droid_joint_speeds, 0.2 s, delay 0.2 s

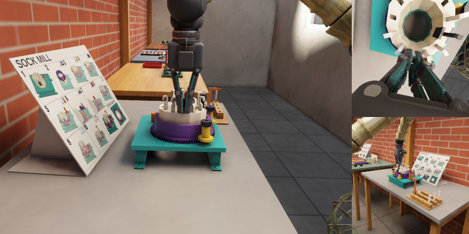R joints 131 16 51 107 -54 -60 -25, 659 42 157, -1 0 -100, -100 -3 1, 5. Torso joints 545. Base. Camera 657 751 346, 3 -95 -30, -100 -4 3

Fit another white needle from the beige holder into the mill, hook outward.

[0.03, -0.02, -0.02, 0.03, -0.04, 0.04, 0.04, 0.82, 0.000, 0.000, 0.000, 0.00]
